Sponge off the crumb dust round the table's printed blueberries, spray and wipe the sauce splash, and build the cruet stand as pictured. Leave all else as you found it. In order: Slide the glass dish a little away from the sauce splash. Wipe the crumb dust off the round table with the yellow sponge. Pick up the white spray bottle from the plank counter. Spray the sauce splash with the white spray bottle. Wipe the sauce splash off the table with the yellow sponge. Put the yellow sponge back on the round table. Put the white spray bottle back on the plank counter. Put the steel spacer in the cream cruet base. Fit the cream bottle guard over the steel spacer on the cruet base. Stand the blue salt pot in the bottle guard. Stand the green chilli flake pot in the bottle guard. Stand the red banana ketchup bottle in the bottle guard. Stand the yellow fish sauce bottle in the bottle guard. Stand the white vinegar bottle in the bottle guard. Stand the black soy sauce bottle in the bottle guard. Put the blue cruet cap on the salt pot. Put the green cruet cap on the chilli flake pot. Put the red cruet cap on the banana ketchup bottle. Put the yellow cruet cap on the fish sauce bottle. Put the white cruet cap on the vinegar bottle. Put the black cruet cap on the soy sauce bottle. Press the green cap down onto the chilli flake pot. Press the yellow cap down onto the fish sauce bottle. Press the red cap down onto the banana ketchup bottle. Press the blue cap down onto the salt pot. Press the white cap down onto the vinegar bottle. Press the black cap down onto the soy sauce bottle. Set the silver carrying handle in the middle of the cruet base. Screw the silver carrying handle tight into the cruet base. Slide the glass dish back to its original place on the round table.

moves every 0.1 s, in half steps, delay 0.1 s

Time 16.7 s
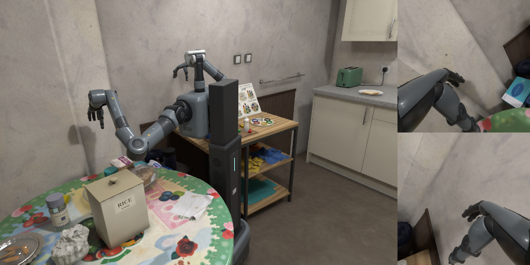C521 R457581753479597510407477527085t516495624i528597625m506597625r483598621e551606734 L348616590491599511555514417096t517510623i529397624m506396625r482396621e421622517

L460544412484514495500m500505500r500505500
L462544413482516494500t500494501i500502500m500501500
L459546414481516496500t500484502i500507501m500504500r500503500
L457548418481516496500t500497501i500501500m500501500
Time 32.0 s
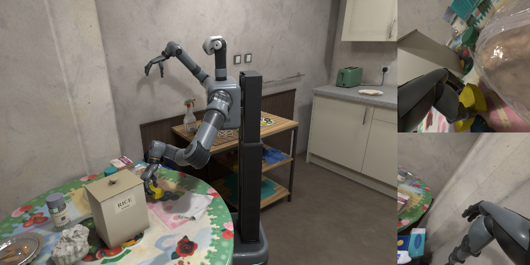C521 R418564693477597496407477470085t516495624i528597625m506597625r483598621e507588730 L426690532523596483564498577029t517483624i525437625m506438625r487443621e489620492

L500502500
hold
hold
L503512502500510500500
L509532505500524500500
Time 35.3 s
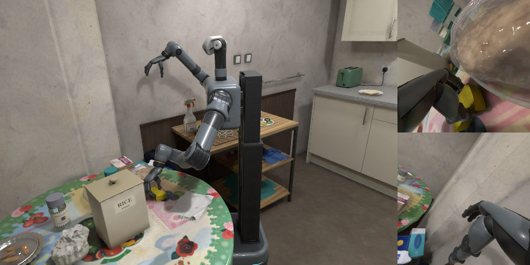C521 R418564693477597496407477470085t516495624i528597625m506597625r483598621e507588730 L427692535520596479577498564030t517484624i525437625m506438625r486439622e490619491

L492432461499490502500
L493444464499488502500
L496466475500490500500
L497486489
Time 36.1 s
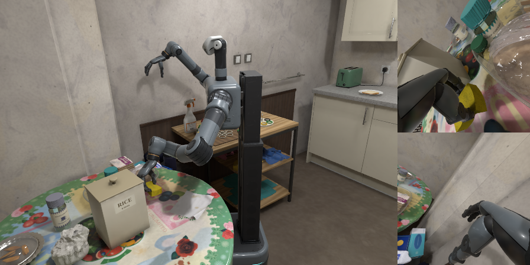C521 R418564693477597496407477470085t516495624i528597625m506597625r483598621e507588730 L425680527521596481571498570030t517484624i525437625m506438625r486439622e492613486

R465472512 L487458511502506501500e487480495
R445456519 L477432519503508502500e484476495
R433446524 L473416523504510505500e483474497
R441450522 L475422520502508504500
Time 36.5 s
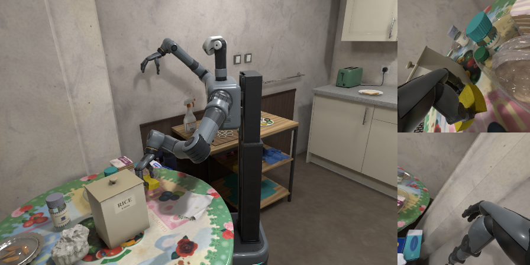C521 R406554697478597496407478470085t516495624i528597625m506597625r483598621e505573729 L420665531517597482576499565030t517484624i525437625m506438625r486439622e489608485

R460460521 L483442513502506501500
R473470519499502502500e474482492 L487456511502504501500
R472474512e439530497 L488460509502504504500
R467480504e432528493 L485460514502506504500
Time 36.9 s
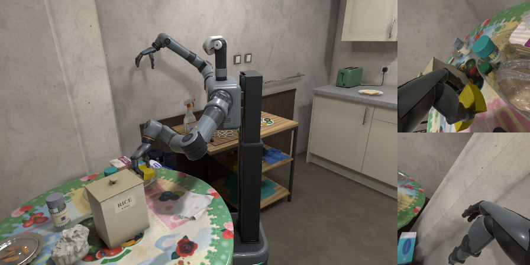C521 R401548700477597496407477470085t516495624i528597625m506597625r483598621e500565727 L418656533515597483578499563030t517484624i525437625m506438625r486439622e486606486

R465480508502500501500e438516487 L475446520503508502500
R470476508 L463432527505512503500
R482482503 L453434537506516506500
R495492501 L447450543507520508500
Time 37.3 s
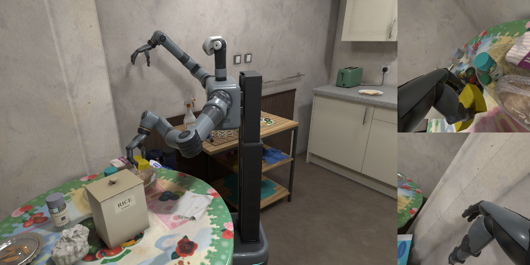C521 R395544701477597496407477470085t516495624i528597625m506597625r483598621e489567725 L410644539511598485583499556030t517484624i525437625m506438625r486439622e481603488

L454468540507518508500
L464480530505512507500
L479490516504506505500
Le497494501
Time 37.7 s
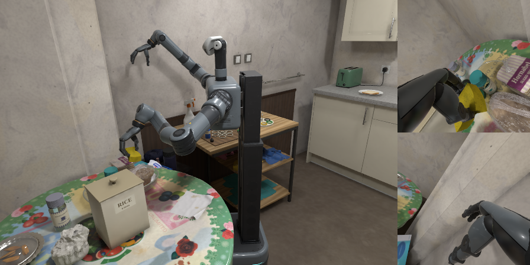C521 R395544702477597496407477470085t516495624i528597625m506597625r483598621e489567725 L402639546505599488588501548030t517484624i525437625m506438625r486439622e476603491

hold
hold
L502500501
hold
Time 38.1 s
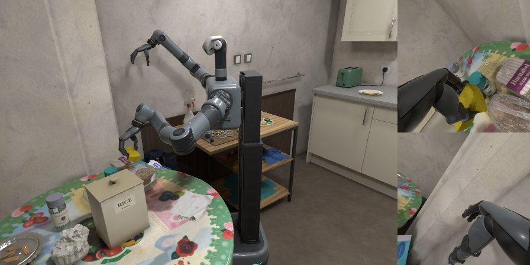C521 R395544702477597496407477470085t516495624i528597625m506597625r483598621e489567725 L402639546505599488588501548030t517484624i525437625m506438625r486439622e476602491

hold
R499502495503498499500
R494508487507492500500
R488516477513488498500
R484524468518484497500
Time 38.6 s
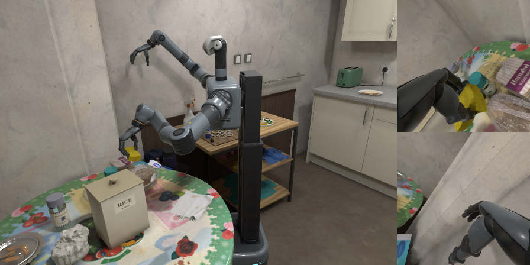C521 R394545700477597499409478466085t516495624i528597625m506597625r483598621e487568724 L402639546505599488588501548030t517484624i525437625m506438625r486439622e476602491

R481530457524478498500e474498489
R478534446529470498500e475496488
R478538434534464497500e466496483
R478540422540460498500e462492478
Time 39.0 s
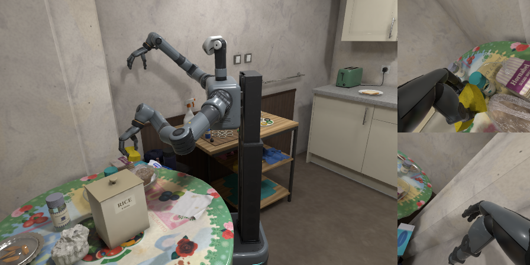C521 R389553689478596516418491443085t516495624i528597625m506597625r483598621e481567721 L402639546505599488588501548030t517484624i525437625m506438625r486439622e476602491

R478542414545456498500e459488474
R481542406551450499500e454486469
R486542397556444500500e450480462
R491542391560440500500e451476458
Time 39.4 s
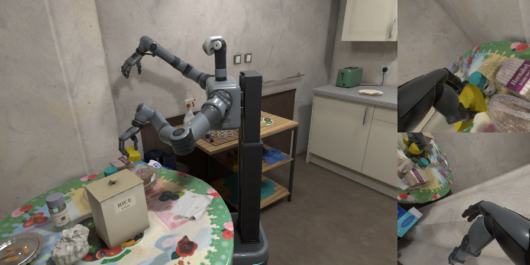C521 R385560672469587539440514421085t516495624i528597625m506597625r483598621e471564714 L402639546505599488588501548030t517484624i525437625m506438625r486439622e476603491

R496538387566436501500e452470451
R502536388571432502500e457464447
R508536389576430500500e460458442
R514536395579430499500e466452439 L500498500500502500500
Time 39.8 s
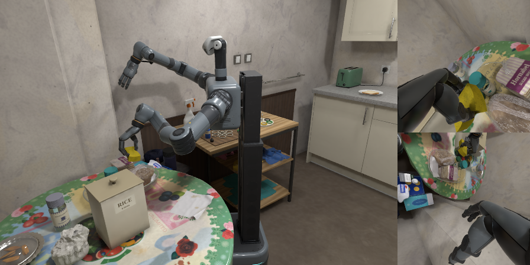C521 R383568649445561557480556420085t516495624i528597625m506597625r483598621e461557703 L402639546505599488588501548030t517484624i525437625m506438625r486439622e476602491

R518534404582432499500e473448436
R521532415586432499500e481444433
R521528427586436499500e488442433
R522528441589442498500e495442433
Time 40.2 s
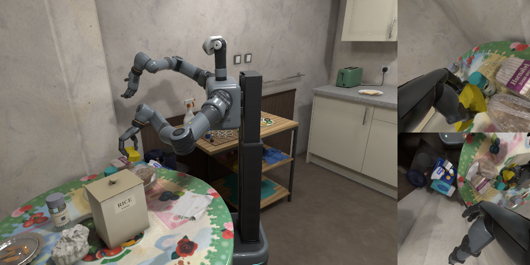C521 R386574629417526549510594468085t516495624i528597625m506597625r483598621e456545689 L402639546505599488588501547030t517484624i525437625m506438625r486439622e476602491

R522526457590446496500e504442433
R519520472591452495500e512442435
R516514484589460494500e516444436
R514510496586468494500e522448439
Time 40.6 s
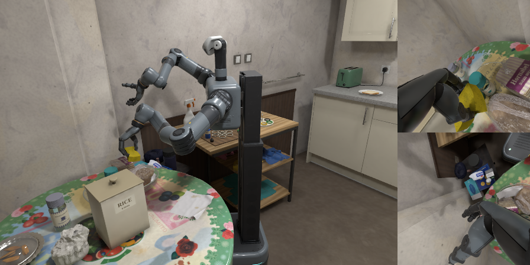C521 R390578619403503523512591539085t516495624i528597625m506597625r483598621e458532674 L402639546505599488588501547030t517484624i525437625m506438625r486439622e476602490

R511504509580476493500e526452443
R509496517577482494500e530456448
R506490522570488494500e531460454
R504488525563492495500e531466458
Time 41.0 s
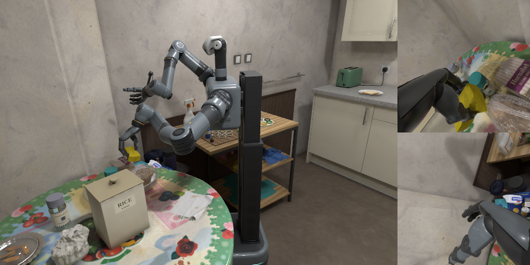C521 R392578621400498506504552585085t516495624i528597625m506597625r483598621e465523663 L402639546505599488588501547030t517484624i525437625m506438625r486439622e476602491

R503484527556496495500e528470463
R503484527549498496500e525476468
R502484524540500498500e522480474
R502486520531502499500e518486480
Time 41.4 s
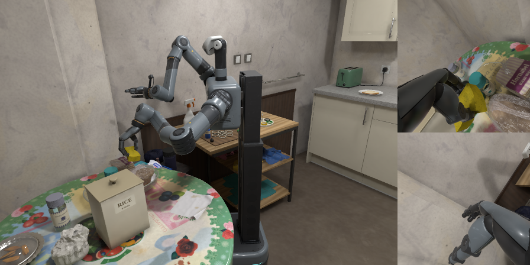C521 R392575626400500502502514599085t516495624i528597625m506597625r483598621e470517656 L402639546505599488588501547030t517484624i525437625m506438625r486439622e476602490

R503488515522502499500e514490487
R501492510513502498500e509494492
hold
hold
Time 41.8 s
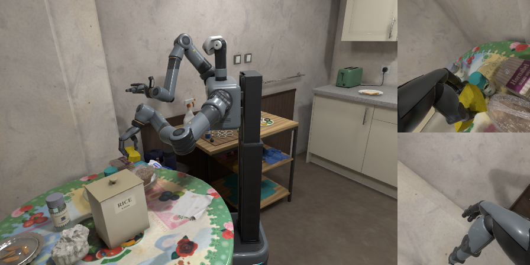C521 R392573629400500504504500600085t516495624i528597625m506597625r483598621e473515654 L402639546505599488588501547030t517484624i525437625m506438625r486439622e476602490

hold
B501500495
B504500486
B507500473
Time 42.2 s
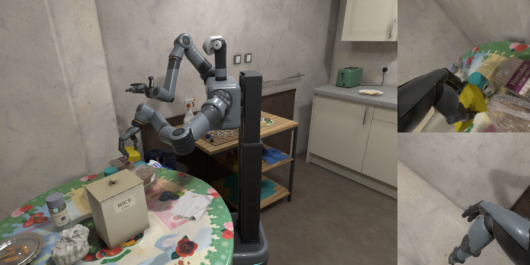C521 R392573632400500506506500600085t516495624i528597625m506597625r483598621e473515655 L400638549505599488589501545030t517484624i525437625m506438625r486439622e474602491

R497502505 B510500461
R496502507500500500500 L497502505 B512499451
B515499442
R501500503 L500500504 B517499435
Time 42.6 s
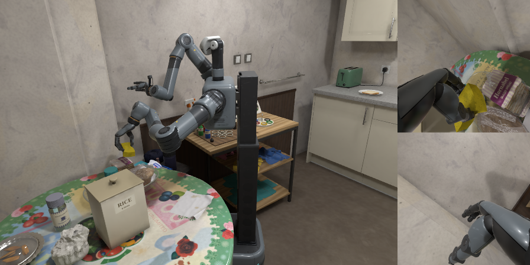C521 R392573651402500519519500598085t516495624i528597625m506597625r483598621e475515664 L389639567503599488594501533030t517484624i525437625m506438625r486439622e454602501

B519499429
B520498423
R501500503 B521498419
B521498420
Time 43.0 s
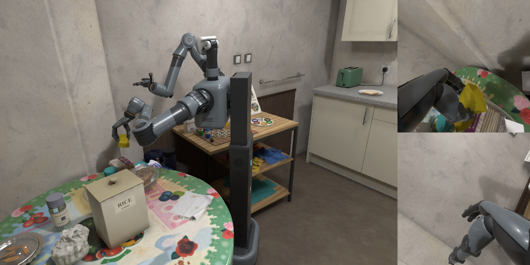C521 R398573682408500540540500592085t516495624i528597625m506597625r483598621e482515677 L376639602501599487599501512030t517484624i525437625m506438625r486439622e425603523

L501498503 B521498422
B521498423
B519498427
B518498433
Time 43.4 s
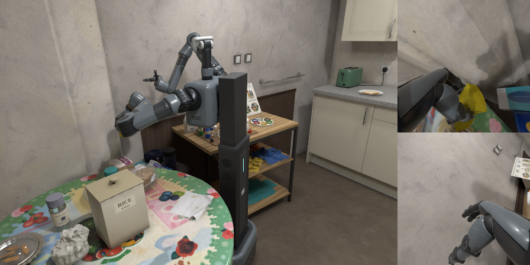C521 R411573713420500560560500580085t516495624i528597625m506597625r483598621e491515688 L371639640498599487599501489030t517484624i525437625m506438625r486439622e401603552

B516499442
B514499451
R500498496 L500498496 B511499460
B508499470
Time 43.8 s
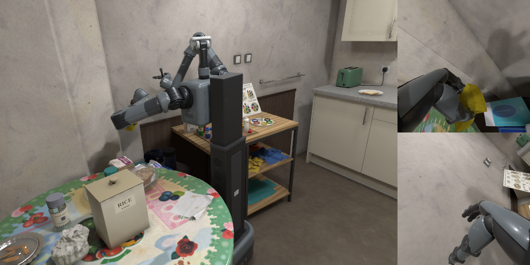C521 R423573732430500572572500570085t516495624i528597625m506597625r483598621e499515694 L373639665496599488596501473030t517484624i525437625m506438625r486439622e388602574

R500498496 B505499482
L502500497 B501499492
R498498496 L500500496 B495499496
B486500493
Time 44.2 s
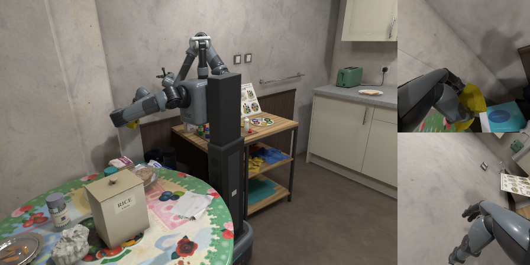C521 R426573735433500574574500567085t516495624i528597625m506597625r483598621e501515695 L374639670495599488595501470030t517484624i525437625m506438625r486439622e387602578

R503498495 B475500486
B465500478
B456501473
R509496496 B449501469
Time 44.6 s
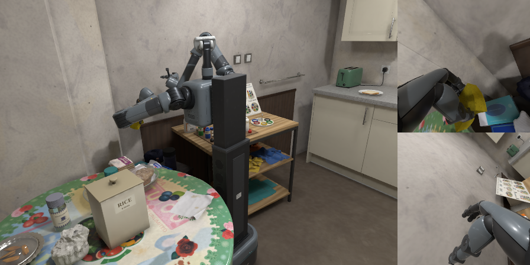C521 R442573728436500577577500564085t516495624i528597625m506597625r483598621e514516685 L387639666495599488594501466030t517484624i525437625m506438625r486439622e395602573

B442502467
L501498498 B438502465
B433503463
B431503463
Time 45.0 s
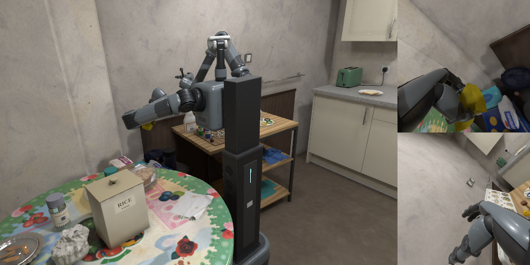C521 R471573715444500583583500556085t516495624i528597625m506597625r483598621e539515665 L410639659494599489590501457030t517484624i525437625m506438625r486439622e409602566

L504498498 B431503463
B433503465
B435503467
B439502470
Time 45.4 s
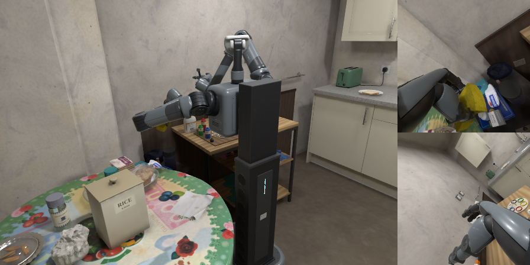C521 R503573697453500588588500547085t516495624i528597625m506597625r483598621e565515640 L436639647492599490585501447030t517484624i525437625m506438625r486439622e425602555

B446502475
B453502478
B462501481
L496502502 B471501487
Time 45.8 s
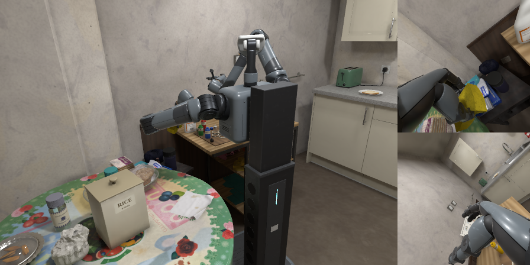C521 R523573681460500592592500540085t516495624i528597625m506597625r483598621e580515621 L453638637491599491581501441030t517484624i525437625m506438625r486439622e435603547

R494502506 B481501492
B491501496
B498501506
B501501521
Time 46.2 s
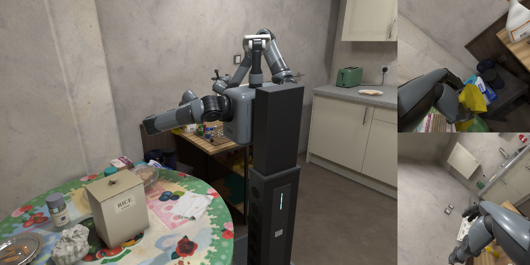C521 R527573677461500592592500539085t516495624i528597625m506597625r483598621e584515616 L456638634491599490580501440030t517484624i525437625m506438625r486439622e437602543

R496502502 L497502501 B501501539
B500501554
B500501564
R497498494 L499498495500498500500 B500501569
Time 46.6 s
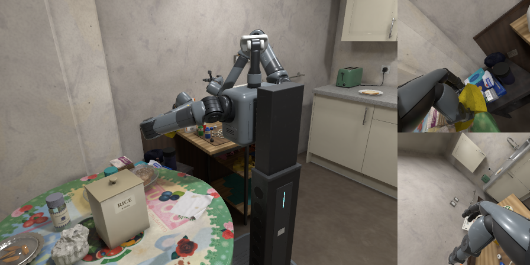C521 R503573669446500584584500554085t516495624i528597625m506597625r483598621e572516618 L441639614493599489589501455030t517484624i525437625m506438625r486439622e437602525

B500501569
L499500502500500500500 B499501565
B499501557
L503498499 B500501543
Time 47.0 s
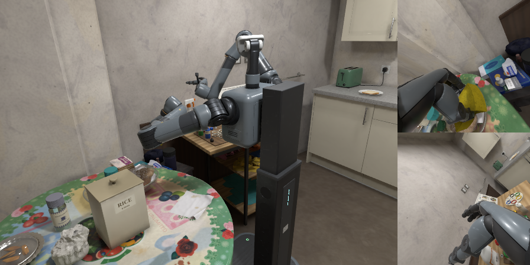C521 R481573657432500574574500568085t516495624i528597625m506597625r483598621e555516618 L429639592495599488596501471030t517484624i525437625m506438625r486439622e442602500

R503498499 B500501526
R502500504 L501500505
R505502507 L502500508
R506500506
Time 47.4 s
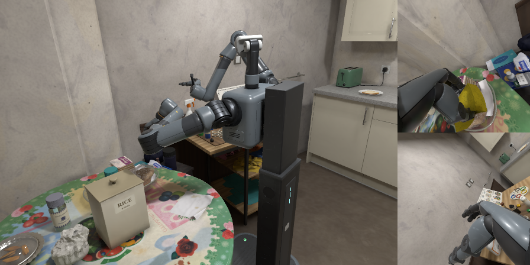C521 R475573653429500570570500571085t516495624i528597625m506597625r483598621e552516618 L427639586496599488597501475030t517484624i525437625m506438625r486439622e444603495

hold
hold
hold
hold
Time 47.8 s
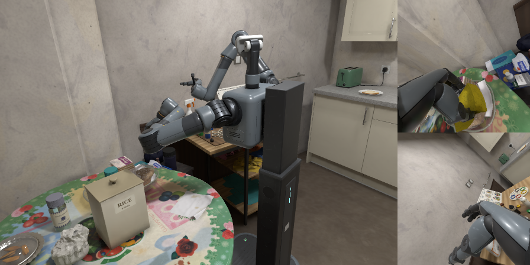C521 R476573653429500571571500571085t516495624i528597625m506597625r483598621e552515618 L427639586496599488597501475030t517484624i525437625m506438625r486439622e444603495

hold
hold
hold
L500502500 B500500500
R500512500e500512500 L500512500e500512500
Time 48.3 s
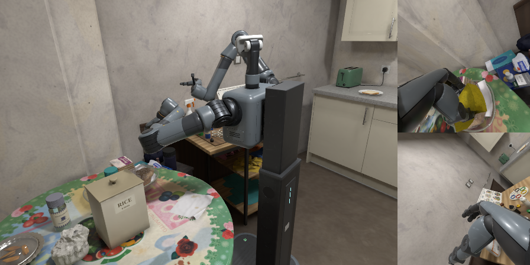C521 R476573653429500571571500571085t516495624i528597625m506597625r483598621e552515618 L427639586496599488597501475030t517484624i525437625m506438625r486439622e444603495

R500528500e500528500 L500526500e500526500
R500538500e500538500 L500536500e500538500
R500534500e503536499 L500534500e500536500
R500522500e503524499 L500522500e500524500
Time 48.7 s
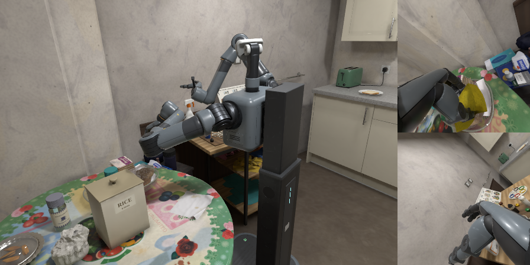C521 R476579653429500571571500571085t516495624i528597625m506597625r483598621e552522618 L427645586496599488597501475030t517484624i525437625m506438625r486439622e444609495

hold
hold
hold
hold
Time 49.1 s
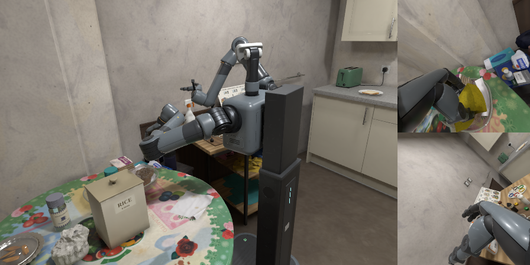C521 R476581653429500571571500571085t516495624i528597625m506597625r483598621e552523618 L427646586496599488597501475030t517484624i525437625m506438625r486439622e444610495

L500502500
R505504512t500497500i500503500m500504500r500504500
R516512540498502499500
R527522569498504499500
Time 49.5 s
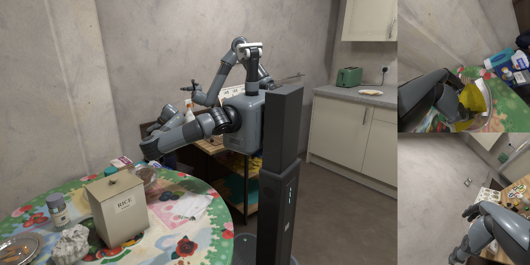C521 R477581655429500571571500571089t516494624i528599625m506599625r483599621e553524619 L427647586496599488597501475030t517484624i525437625m506438625r486439622e444610495

R533530586497504501500i500501500e526522563
R536534594496504500500e541540593
R538534598496506500500e552554602
R538532598498506499500e559560594
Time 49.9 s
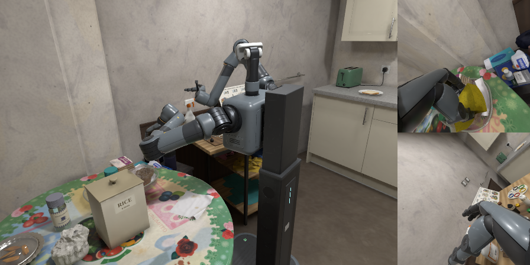C521 R485588677432503573574502568092t516493623i529601625m506601625r483601621e561531636 L427647586496599488597501475030t517484624i525437625m506438625r486439622e444610495

R539532596498504499500e562564584
R540534595497502498500e568566574
R540540590493498496500e575566562
R542546587491492492500e588566551
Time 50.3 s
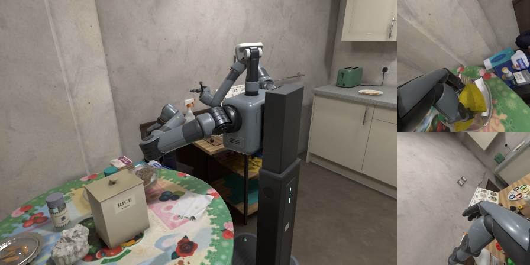C521 R492595695434505575575502566092t516493623i529601625m506601625r483601621e576545652 L427647586496599488597501475030t517484624i525437625m506438625r486439622e444610495

R544552583486482488500e603564538
R529560574488484489500e575564530
R500570564499498495500e504570530
R466578554506512501500e439580529
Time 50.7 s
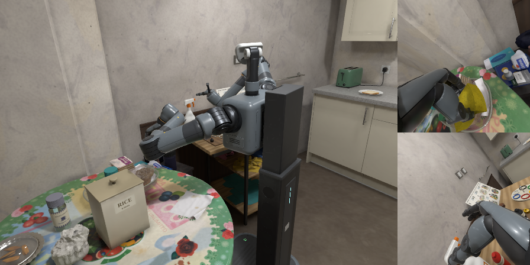C521 R499609714429515569570502571092t516493623i529601625m506601625r483601621e588560660 L428646587495599488597501475030t517484624i525437625m506438625r486439622e444610495

R441584547510520506500e397582522
R431582539512524507500
R433576533514524508500
R443566527511522509500
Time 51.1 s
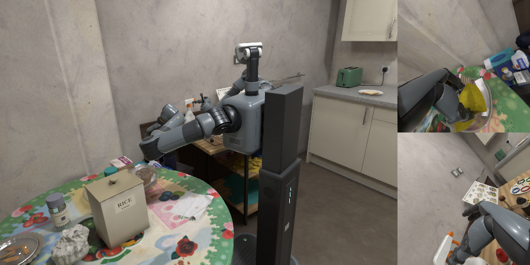C521 R486626724441506581581499559092t516493623i529601625m506601625r483601621e565578662 L427647586496599488597501475030t517484624i525437625m506438625r486439622e444610495

R457550519508516507500
R469532510504510505500
R483514502
hold
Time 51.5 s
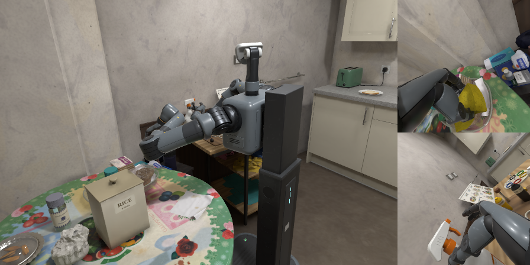C521 R480634728449500586586500551092t516493623i529601625m506601625r483601621e553589658 L427647586496599488597501475030t517484624i525437625m506438625r486439622e444610495

R499498497500500500500
hold
hold
R488504514500504500500
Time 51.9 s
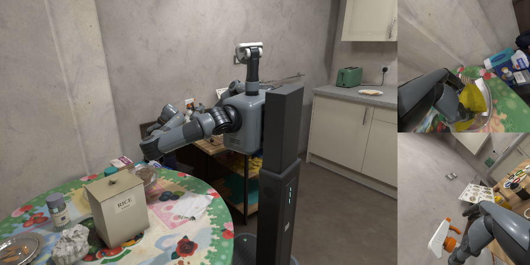C521 R480633728449500586586500551092t516493623i529601625m506601625r483601621e553589658 L427647586496599488597501475030t517484624i525437625m506438625r486439622e444610495

R477508528500506500500
R472510532500506500500
R472508532500506500500
R474504533
